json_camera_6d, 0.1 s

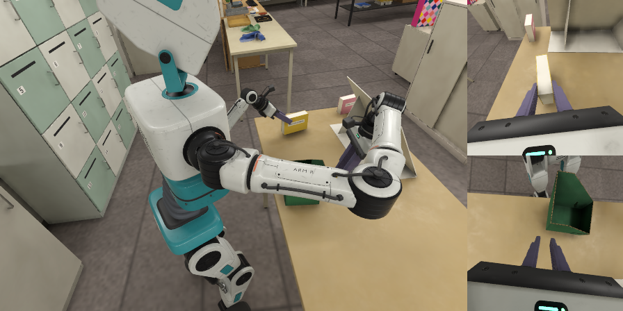R 352 58 811, -21 73 65, 2 -66 75, 26. L 266 -181 1219, 77 31 56, 30 59 -75, 35. Base. Camera 776, -11 -75 -65
{"right": {"position": [0.352, 0.058, 0.811], "rotation": [-0.978, -0.169, -0.120, 0.023, -0.663, 0.749], "gripper": 0.026}, "left": {"position": [0.266, -0.181, 1.219], "rotation": [0.562, -0.742, -0.365, 0.301, 0.594, -0.746], "gripper": 0.035}, "base": [0.000, 0.000, 0.000]}

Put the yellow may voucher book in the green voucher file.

{"right": {"position": [0.351, 0.058, 0.810], "rotation": [-0.978, -0.169, -0.120, 0.023, -0.663, 0.748], "gripper": 0.026}, "left": {"position": [0.266, -0.182, 1.195], "rotation": [0.577, -0.690, -0.437, 0.175, 0.626, -0.760], "gripper": 0.000}, "base": [0.000, 0.000, 0.000]}
